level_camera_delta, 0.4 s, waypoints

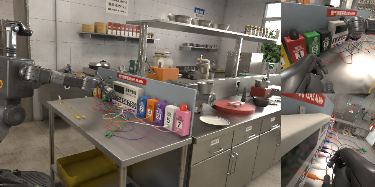R -176 435 1691, 45 89 7, 56 -22 -80, 10, tips 17 29 106, 17 65 108, 6 43 73, -10 40 63, -22 39 56. L -519 389 1882, 16 74 -65, -97 0 -23, 10, tips 17 -29 107, 17 -65 108, 6 -43 75, -10 -40 67, -22 -39 59. Base. Camera 526, 1 21 98, 100 -6 0

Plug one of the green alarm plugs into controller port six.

R496495495499501500499t500500500i500500500m500500501r500500502l500499503 L500500501500500500501t499500499i500500500m500500500r500500500l500500500 B500500500
